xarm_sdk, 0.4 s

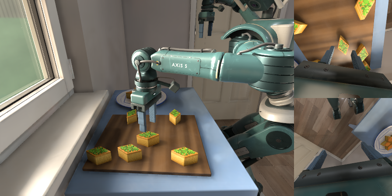R 336 -105 1068, 0 0 -100, 0 100 0, 110. L 216 581 853, 1 0 -100, -18 98 0, 54. Base. Camera -118 964 1163, 60 -69 -40, -77 -64 -5
right.set_servo_cartesian([336.3, -105.0, 1067.5, 180.0, 0.0, 180.0])
right.set_gripper_position(850)
left.set_servo_cartesian([216.4, 581.1, 853.0, -179.9, 0.6, -169.5])
left.set_gripper_position(416)
base.move(0.0, 0.0, 0.0)

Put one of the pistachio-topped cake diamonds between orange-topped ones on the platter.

right.set_servo_cartesian([336.4, -105.0, 1067.7, 180.0, 0.0, 180.0])
left.set_servo_cartesian([216.0, 581.7, 843.9, -180.0, 0.5, -169.4])
